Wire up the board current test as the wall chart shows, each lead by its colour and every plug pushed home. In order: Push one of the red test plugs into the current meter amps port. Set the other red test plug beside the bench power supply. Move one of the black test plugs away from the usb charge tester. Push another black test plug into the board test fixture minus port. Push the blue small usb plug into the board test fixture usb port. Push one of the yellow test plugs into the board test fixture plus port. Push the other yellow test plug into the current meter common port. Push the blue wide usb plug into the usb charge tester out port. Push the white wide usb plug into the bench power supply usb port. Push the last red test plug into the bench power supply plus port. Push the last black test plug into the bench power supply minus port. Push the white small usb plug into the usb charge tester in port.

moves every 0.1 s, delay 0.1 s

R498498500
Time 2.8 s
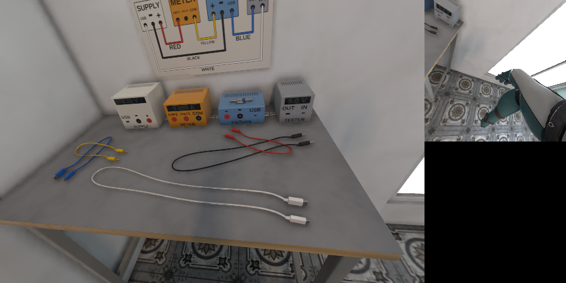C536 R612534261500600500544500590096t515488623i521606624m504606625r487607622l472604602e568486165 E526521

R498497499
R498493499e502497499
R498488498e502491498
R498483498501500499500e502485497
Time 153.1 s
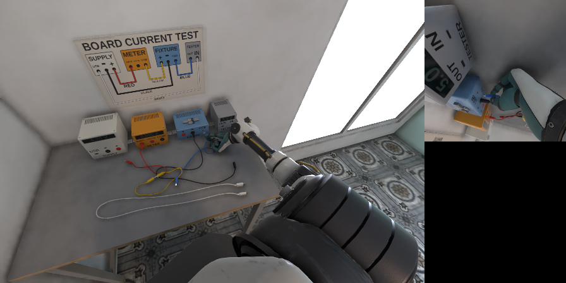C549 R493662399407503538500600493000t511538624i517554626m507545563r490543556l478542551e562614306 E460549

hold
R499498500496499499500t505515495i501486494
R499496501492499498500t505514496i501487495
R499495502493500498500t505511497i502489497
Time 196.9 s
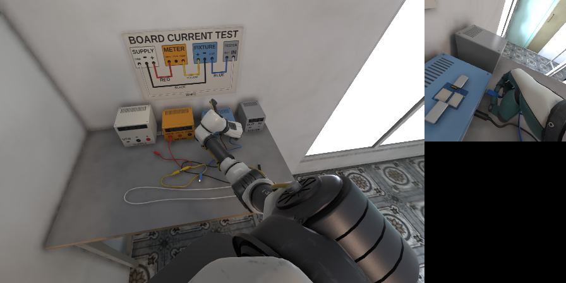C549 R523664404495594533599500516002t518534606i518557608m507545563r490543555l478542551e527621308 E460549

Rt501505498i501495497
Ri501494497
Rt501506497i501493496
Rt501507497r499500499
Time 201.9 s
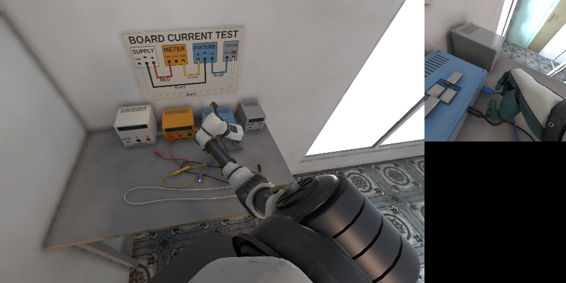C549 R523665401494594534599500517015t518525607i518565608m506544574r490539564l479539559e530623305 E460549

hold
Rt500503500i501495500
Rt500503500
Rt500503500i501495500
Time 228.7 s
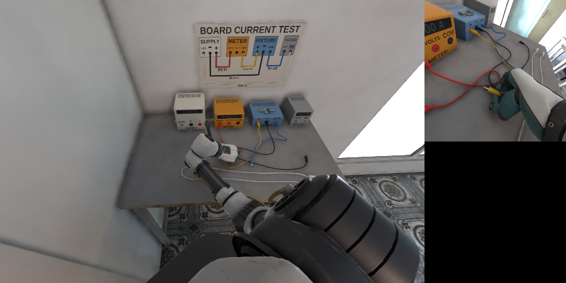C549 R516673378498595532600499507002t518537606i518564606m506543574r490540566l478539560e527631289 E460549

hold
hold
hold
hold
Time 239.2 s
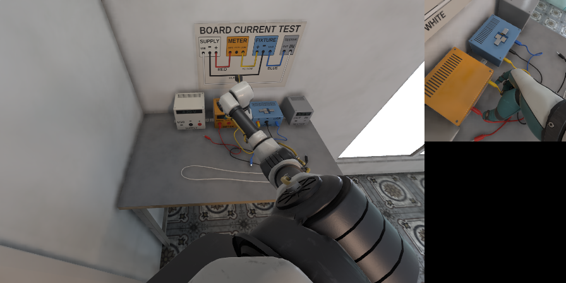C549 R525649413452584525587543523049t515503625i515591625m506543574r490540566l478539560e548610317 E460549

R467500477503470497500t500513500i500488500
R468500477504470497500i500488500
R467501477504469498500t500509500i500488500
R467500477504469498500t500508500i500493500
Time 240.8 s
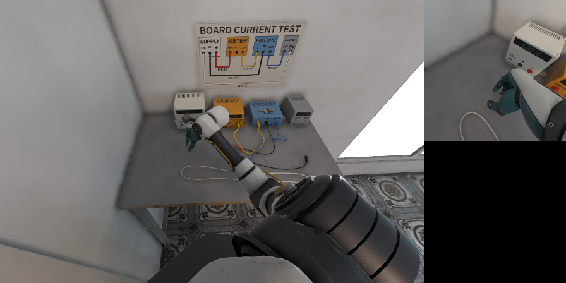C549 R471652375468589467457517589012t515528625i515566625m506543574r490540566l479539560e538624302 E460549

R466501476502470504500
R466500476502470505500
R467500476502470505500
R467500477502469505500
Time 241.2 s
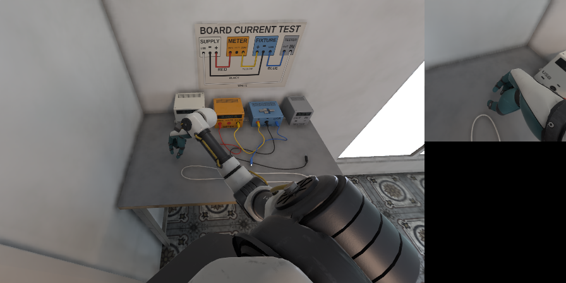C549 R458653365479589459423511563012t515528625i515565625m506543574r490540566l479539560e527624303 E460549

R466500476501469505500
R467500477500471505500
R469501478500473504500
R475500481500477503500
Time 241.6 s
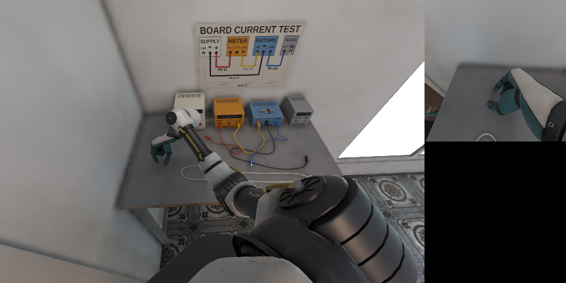C549 R445654356492588453403504524012t515528625i515566625m506543574r490540566l479539560e512620306 E460549

R482499486500483503500
R490498492500491502500
R497498496
hold
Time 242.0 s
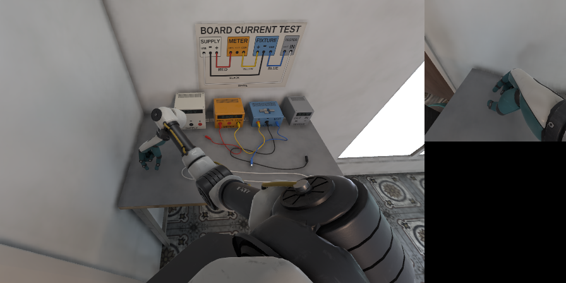C549 R437655351500588452400500499012t515528625i515566625m506543574r490540566l479539560e502615308 E460549

R500498499500500500500
R500498499
hold
hold
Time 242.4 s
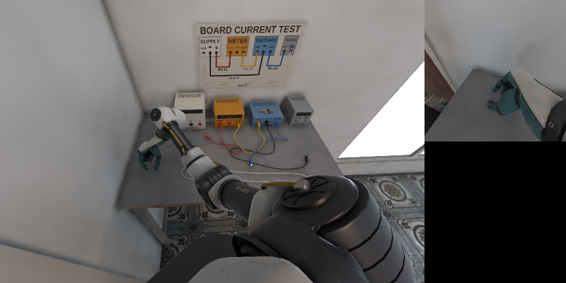C549 R437655350500588452400500499012t515528625i515566625m506543574r490540566l479539560e501615308 E460549

B499496498
B497490495
B494484493
B493478491
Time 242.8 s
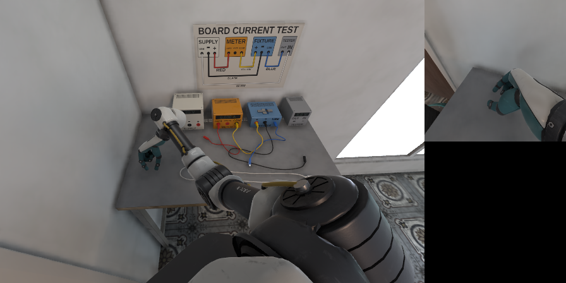C549 R438655351500588452400500499012t515528625i515566625m506543574r490540566l479539560e502615308 E460549

B491473488
R501499500 B489468485
B488464483
B487460482
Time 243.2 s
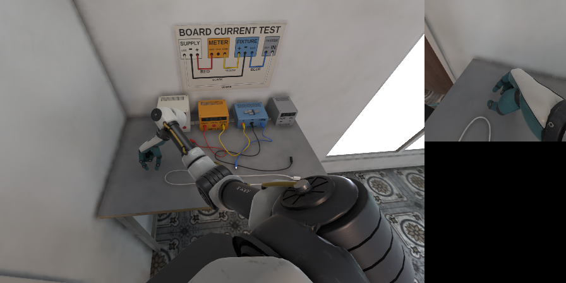C549 R438655351500588452400500499012t515528625i515566625m506543574r490540566l479539560e500615307 E460549

B485457481
B484455480
B484454479
B484454479
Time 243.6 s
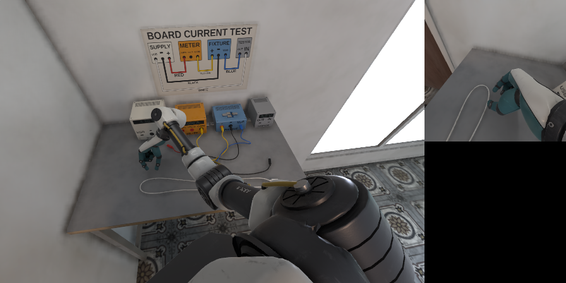C549 R438655350500588452400500499012t515528625i515566625m506543574r490540566l479539560e499615307 E460549

B484454479
B484454479
B485456479
B486458481
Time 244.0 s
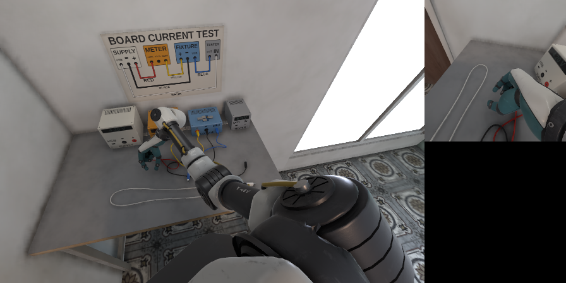C549 R437655350500588452400500499012t515528625i515566625m506543574r490540566l479539560e499615307 E460549

B487462483
B488466485
B490470486
B492475488
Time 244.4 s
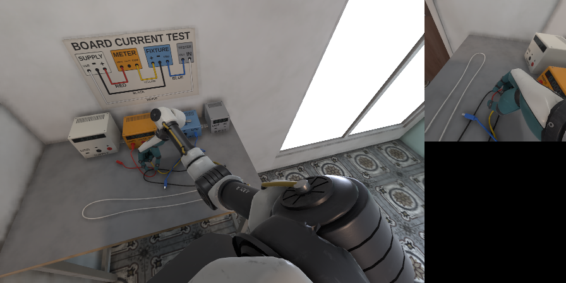C549 R437655350500588452400500499012t515528625i515566625m506543574r490540566l479539560e498615307 E460549

B494481491
B495486494
B497492497
hold
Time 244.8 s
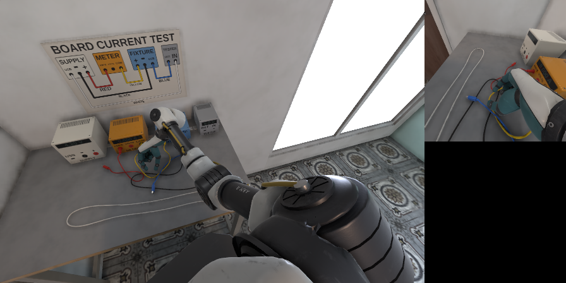C549 R437655350500588452400500499012t515528625i515566625m506543574r490540566l479539560e500615307 E460549

hold
hold
hold
hold
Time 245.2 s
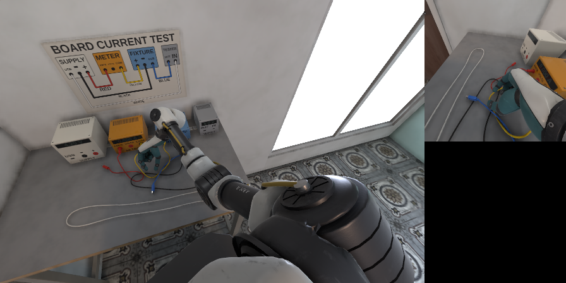C549 R437655350500588452400500499012t515528625i515566625m506543574r490540566l479539560e502615308 E460549

hold
hold
hold
hold
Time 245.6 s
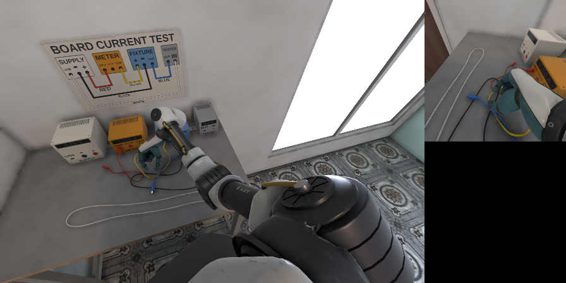C549 R437655350500588452400500499012t515528625i515566625m506543574r490540566l479539560e501615308 E460549

R501503499
R502507499
R502506498
hold
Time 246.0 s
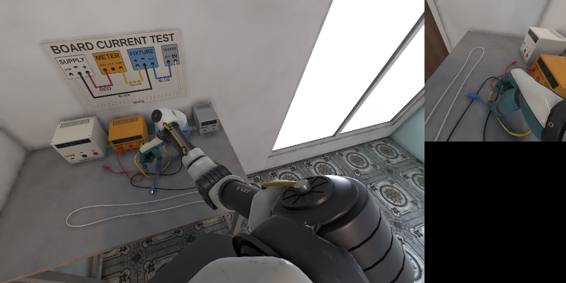C549 R438657350500588452400500499012t515528625i515566625m506543574r490540566l479539560e502615308 E460549

hold
hold
hold
R500504485502498500500t500501499i500499500
R501510471503496500500
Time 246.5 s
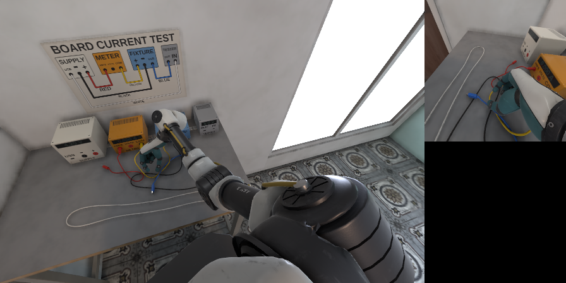C549 R438657350500588452400500499012t515528625i515565625m506543574r490540566l479539560e502616308 E460549

R501512466503495500500t500501500
R501510472503496500500
R500510481502497500500
R500510489501498500500
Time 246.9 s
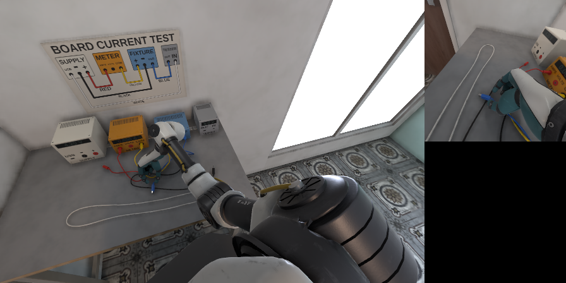C549 R438663339503590456400500493011t515529624i515565625m506543574r490540566l479539560e503622298 E460549

R500510496
R500510498
hold
R500501498
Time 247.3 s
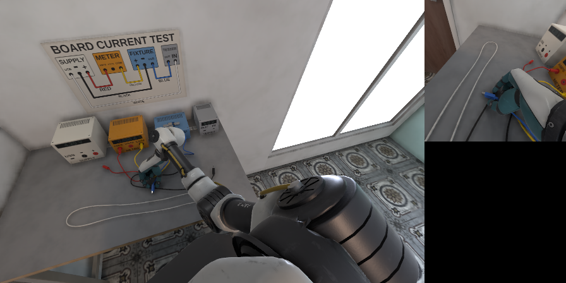C549 R438667337504590456400500492010t515529625i515565625m506543574r490540566l479539560e503623296 E460549

hold
hold
hold
Rt500505500i500496500
hold
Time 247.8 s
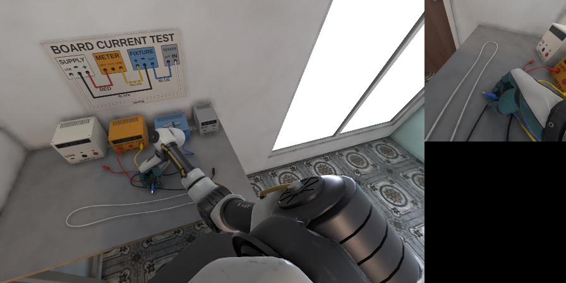C549 R438667337503590457400500492010t515529625i515565625m506543574r490540566l479539560e503623296 E460549

Rt499505500i500496500
R500498499t499505500i500495500
Rt500505500
Rt500505500i500495500
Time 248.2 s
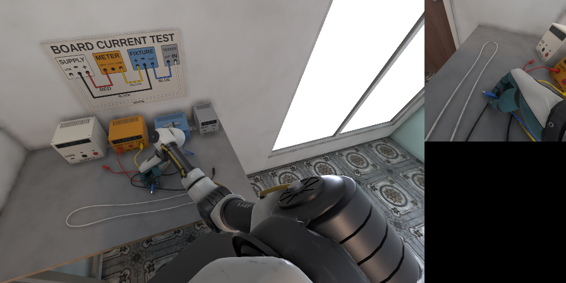C549 R438667337503590457400500492003t515534625i515561626m506543574r490540566l479539560e503623296 E460549

Ri501494500
Rt500506498i501494498l500500499
Rt501513496i502487496m500500497r500500497l500500498
Rt502519493i503483493l501500497
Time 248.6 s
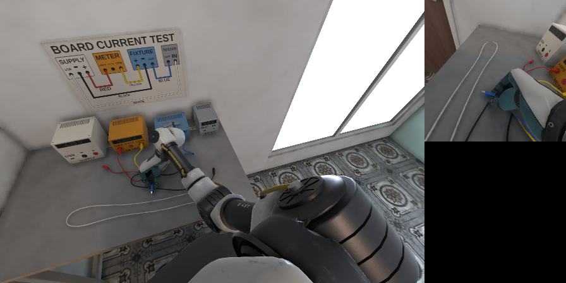C549 R438667337503590457400500492000t515537625i516557626m506543574r490540566l479539560e503623296 E460549

Rt502518494i503483494m500500497r500500497
Rm500500497r500500497l501501497
R500497499m500500497r500500497
R500494499m500500497r500500497l500500498
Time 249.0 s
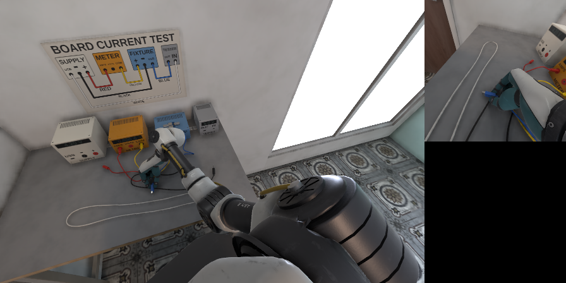C549 R438667337503590457400500492000t515538625i516557626m506543570r490540562l479539556e503623296 E460549

R502487501499505500500m500500497r500500497l500500498
R506479506498513500500
R511474510497522500500m500500497r500501497l500501498
R515474512497529500500
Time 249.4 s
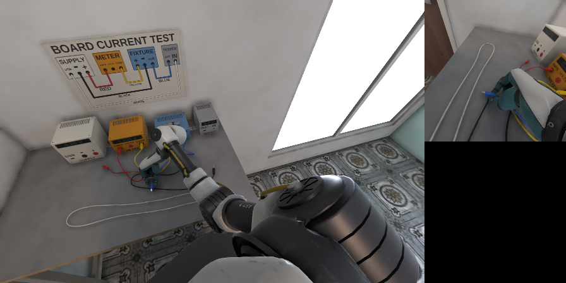C549 R439663338500589455400500500000t514538625i516557626m506544567r490540559l479540554e506624295 E460549

R517478511497533499500m500500497l500501498
R519484511498534499500
R519489510498534499500m500501498r499501499l500501499
R520493510497534498500
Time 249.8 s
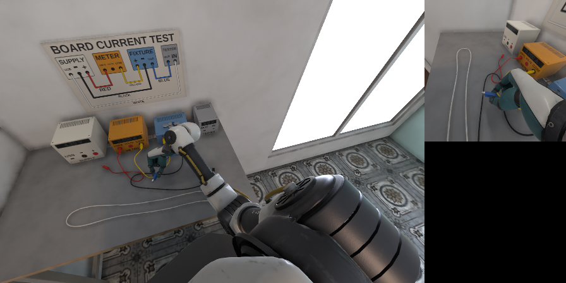C549 R445654343481588456409501542000t514538625i516557626m507544564r490541557l478541551e518630290 E460549

R519495510496533497500
R520496511495533497500r500502499
R520496512493533496500
R520496513491532496500
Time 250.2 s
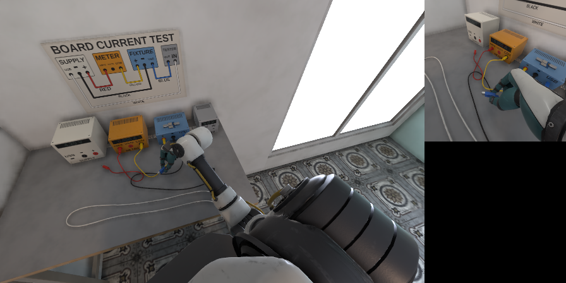C549 R453652349464587465439507579000t514538625i516557626m507545563r490542556l478542551e526633282 E460549

R520496514489532496500
R520496515488531497500
R519496515488531498500
R519495515487531499500
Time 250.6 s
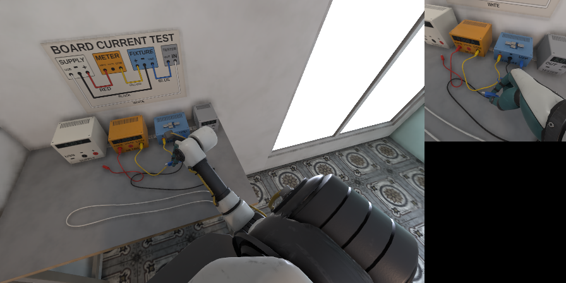C549 R461651355454584471480522596000t514538625i516557626m507545563r490543555l478542551e528633280 E460549

R520496513487531500500
R520497512487531501500
R519498511487531503500
R519498511488531505500
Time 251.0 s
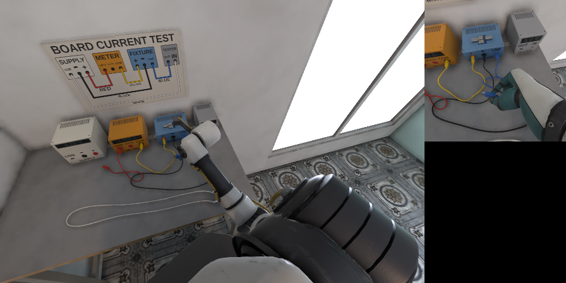C549 R469649361442579479522540589000t514538625i516557626m507545563r490543555l478542551e530632284 E460549

R520499510488530506500
R521500509488530508500
R522502509488529512500
R523503509488528515500
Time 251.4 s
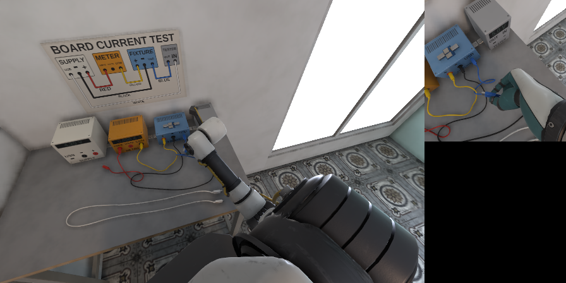C549 R477649366429571494552557564000t514538625i516557626m507545563r490543555l478542551e538631288 E460549

R525505509488526518500
R526506509489523521500
R525508510490520524500
R524510512490518527500
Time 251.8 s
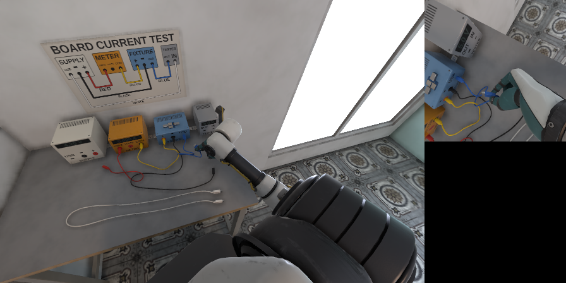C549 R486651371415552513553578533000t514538625i516557626m507545563r490543555l478542551e561623291 E460549

R522513519488516528500
R518517528487513527500
R512517535487510522500
R504515535489505515500
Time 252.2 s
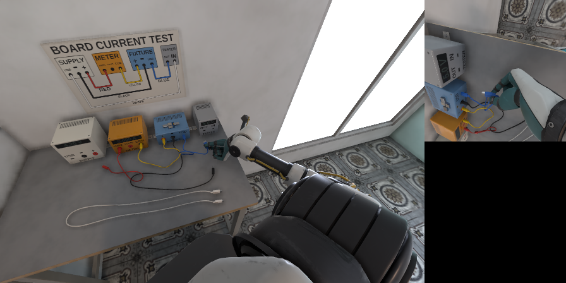C549 R494656379406521528524597509000t514539625i516557626m507545563r490543555l478542551e578610296 E460549

R498511529492501509500
R495509522494500505500
R496505514496500503500
R498502505
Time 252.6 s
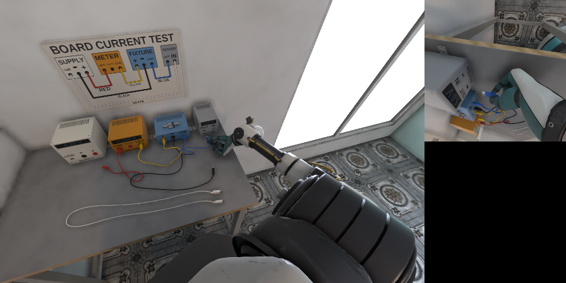C549 R496661391405509530508600496000t514539625i516557626m507545563r490543555l478542551e569612303 E460549

hold
hold
hold
R499498499
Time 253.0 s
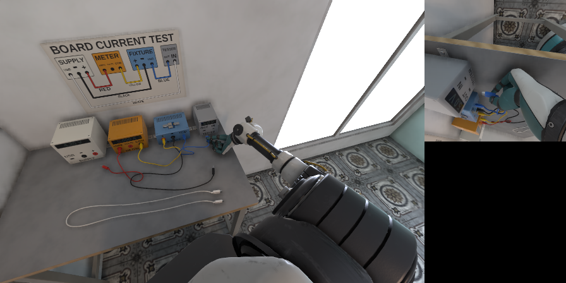C549 R495662393405508530507600494000t514539625i516557626m507545563r490543555l478542551e567612304 E460549

Rt504517494
hold
hold
R497500510497496500500
R495501519494493501500
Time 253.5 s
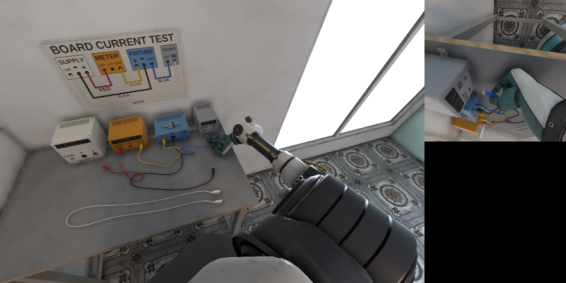C549 R495662393405508530507600494000t515538625i516557626m507545563r490543555l478542551e567612304 E460549

R493499520495494502500
R494499514
R496498508
R498497504500500499500
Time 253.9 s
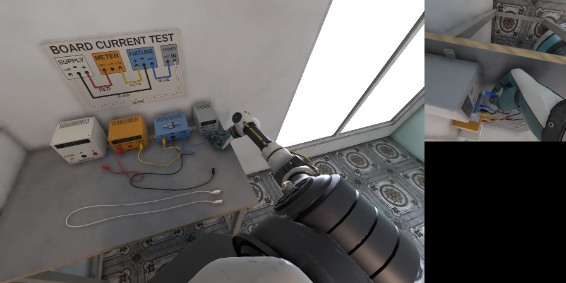C549 R493663400403508523506599489000t515538625i516557626m507545563r490543555l478542551e556611312 E460549

R499498503
R498498503
R499498502
R499498502
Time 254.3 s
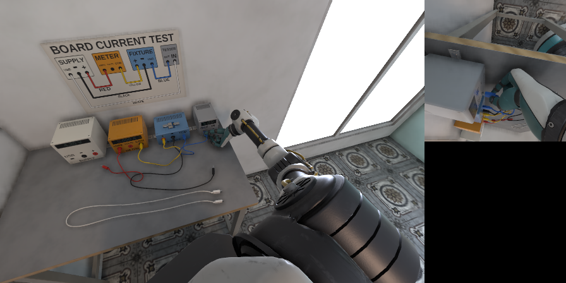C549 R493662402403509523506599489000t514538625i516557626m507545563r490543555l478542551e553611315 E460549

R498497503
hold
R498497502
hold
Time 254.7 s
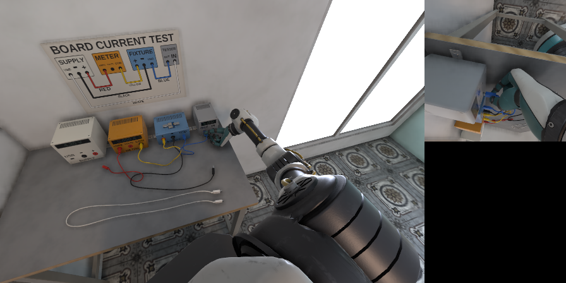C549 R492662403403509523506599489000t513539625i516557626m507545563r490543555l478542551e552611316 E460549

hold
Rt509516495
hold
hold
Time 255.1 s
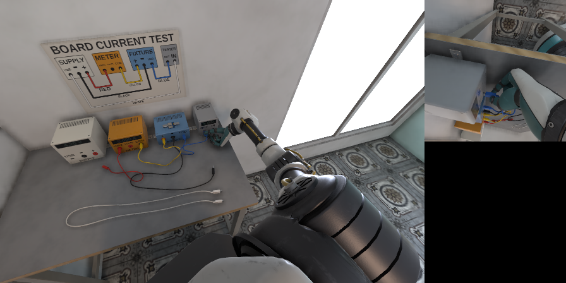C549 R492662403403509523506599488000t514539625i516557626m507545563r490543555l478542551e551611316 E460549

Rt508514496
hold
Rt507514495
hold
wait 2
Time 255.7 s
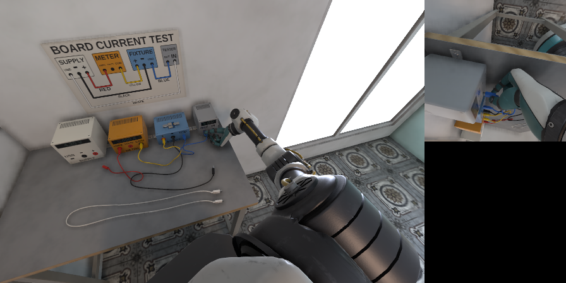C549 R492662403403509523506599488000t515538625i516557626m507545563r490543555l478542551e551611316 E460549

R498497503t501508498i501492498m500499511r500497510l501497508
R497497504t503522491i504478491m500499509r500497508l501498507
R496497505t505534483i507466481m500500504r500499504l501499503
R495496506t508538479i509461476m500500497r500500497l501501498
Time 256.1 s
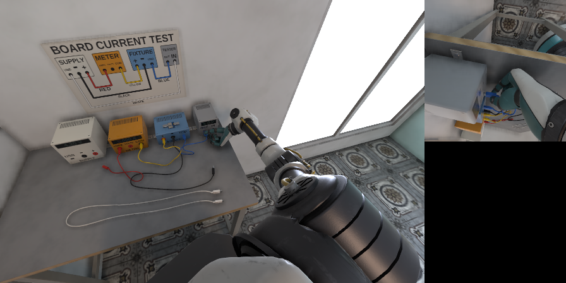C549 R492662404403509523506599488000t512540624i516557626m507543571r490540563l479539557e551611316 E460549

R495495507t509537480r500500497
R495495507t510536481m500500497r500500497l500500498
Rt511534481i509461477m500500497r500501497l500500498
Rt511534482m500500497l500500498
